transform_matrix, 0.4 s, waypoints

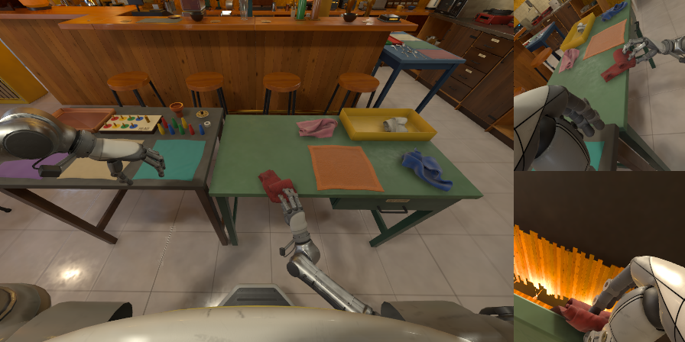R 497 -104 799, 94 34 -10, 9 3 100, 27, tips 16 35 134, 25 64 136, 7 93 135, -11 92 131. L 451 342 1003, 0 1 -100, -50 87 0, 71, tips 12 -8 134, 25 -94 136, 6 -95 135, -12 -95 131. Base. Head 0 50. Camera 130 2 1414, 64 0 -77, 0 -100 0
right matrix: -0.337 0.093 0.937 0.497 0.941 0.033 0.336 -0.104 0.000 0.995 -0.098 0.799; gripper: 0.027; thumb: 0.016 0.035 0.134; index: 0.025 0.064 0.136; middle: 0.007 0.093 0.135; ring: -0.011 0.092 0.131
left matrix: -0.865 -0.501 0.001 0.451 -0.501 0.865 0.005 0.342 -0.004 0.004 -1.000 1.003; gripper: 0.071; thumb: 0.012 -0.008 0.134; index: 0.025 -0.094 0.136; middle: 0.006 -0.095 0.135; ring: -0.012 -0.095 0.131
base: 0.000 0.000 0.000
head: -0.002 0.871

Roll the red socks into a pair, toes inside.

right matrix: -0.337 0.102 0.936 0.497 0.941 0.034 0.336 -0.103 0.002 0.994 -0.108 0.801; gripper: 0.000; thumb: 0.017 0.050 0.129; index: 0.023 0.054 0.132; middle: 0.007 0.084 0.134; ring: -0.011 0.089 0.131
left thumb: 0.011 -0.008 0.134; index: 0.025 -0.095 0.135; middle: 0.006 -0.094 0.135
